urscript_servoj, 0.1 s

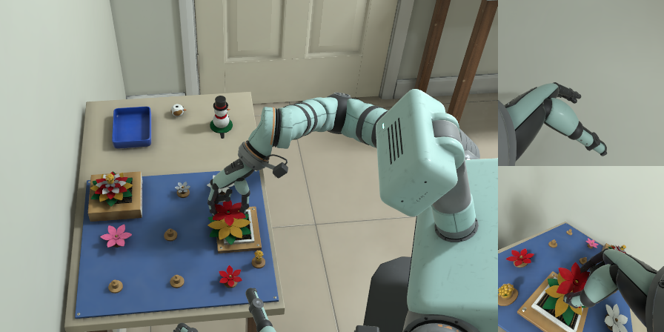R joints 71 51 -28 121 93 -100 85, 534 -74 873, -10 30 -95, 93 36 2, 27, tips 13 11 104, 13 66 105, 5 37 59. L joints 41 74 60 135 -147 96 -91, 410 363 1248, 77 -62 14, -59 -79 -18, 81, tips 13 10 103, 18 -89 104, 3 -90 105. Torso joints 97. Camera 280 731 1917, 17 -66 -73, -96 -26 1
servoj([1.2322, 0.8874, -0.4949, 2.1159, 1.6283, -1.7511, 1.4893]) # right
rq_move(168) # right
set_thumb([0.013, 0.011, 0.104]) # right
set_index([0.013, 0.066, 0.105]) # right
set_middle([0.005, 0.037, 0.059]) # right
servoj([0.7083, 1.2976, 1.0557, 2.3643, -2.5587, 1.6790, -1.5795]) # left
rq_move(0) # left
set_thumb([0.013, 0.010, 0.103]) # left
set_index([0.018, -0.089, 0.104]) # left
set_middle([0.003, -0.090, 0.105]) # left
set_torso([0.097])

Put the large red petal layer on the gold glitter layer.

servoj([1.2291, 0.8931, -0.4937, 2.1209, 1.6375, -1.7527, 1.4901]) # right
rq_move(214) # right
set_thumb([0.013, 0.014, 0.104]) # right
set_index([0.013, 0.063, 0.105]) # right
servoj([0.7086, 1.2989, 1.0562, 2.3641, -2.5589, 1.6799, -1.5791]) # left
set_middle([0.003, -0.089, 0.105]) # left
